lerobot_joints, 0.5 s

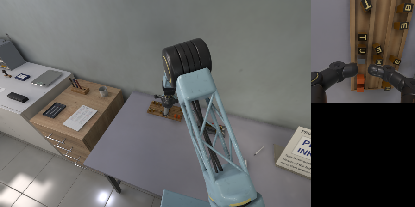R joints -36 51 -15 93 15 33 19, 740 318 805, 11 -1 -99, 99 -7 11, 16, tips 0 -21 158, 30 122 159, 0 19 160, -30 124 157. Torso joints 492. Camera 18 224 1644, 67 17 -72, 25 -97 0
{"j1.pos": -36.5, "j2.pos": 51.0, "j3.pos": -14.8, "j4.pos": 92.6, "j5.pos": 15.4, "j6.pos": 32.8, "j7.pos": 19.1, "grip.pos": 11, "thumb_x.pos": 0.0, "thumb_y.pos": -20.8, "thumb_z.pos": 157.9, "index_x.pos": 30.3, "index_y.pos": 122.0, "index_z.pos": 159.4, "middle_x.pos": 0.0, "middle_y.pos": 18.7, "middle_z.pos": 160.3, "ring_x.pos": -30.3, "ring_y.pos": 124.3, "ring_z.pos": 157.0, "t1.pos": 492.2}

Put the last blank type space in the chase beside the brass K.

{"j1.pos": -35.7, "j2.pos": 53.0, "j3.pos": -13.8, "j4.pos": 92.4, "j5.pos": 15.4, "j6.pos": 30.9, "j7.pos": 18.1, "grip.pos": 11, "thumb_x.pos": 0.0, "thumb_y.pos": -21.3, "thumb_z.pos": 157.7, "index_x.pos": 30.3, "index_y.pos": 125.2, "index_z.pos": 156.4, "middle_x.pos": 0.0, "middle_y.pos": 18.5, "middle_z.pos": 160.2, "ring_x.pos": -30.3, "ring_y.pos": 124.3, "ring_z.pos": 157.0, "t1.pos": 492.3}
